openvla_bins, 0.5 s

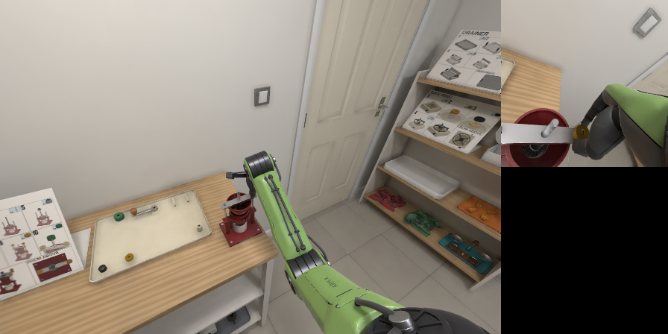R 8 89 759, 1 80 60, 0 -60 80, 14, tips 16 26 124, 15 65 126, 7 45 69, -10 42 61. Base. Camera 1581, 0 -80 -61

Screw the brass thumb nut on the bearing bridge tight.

128 128 128 128 128 128 8 115 136 127 141 121 127 128 128 128 128 128 128 128 128 128
